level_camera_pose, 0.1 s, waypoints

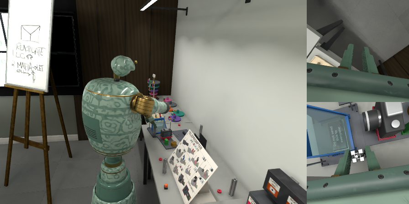R 47 807 1566, 47 87 17, 34 0 -94, 32. L -231 754 1876, -2 100 -1, -65 0 76, 22. Base. Camera 919, 1 35 94, 100 -4 0
R512702641547587517534500406032 L442689719498600499435500576022 B500500500

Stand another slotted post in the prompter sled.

R512699641547587516534500406032 L442689719499600499436500576022
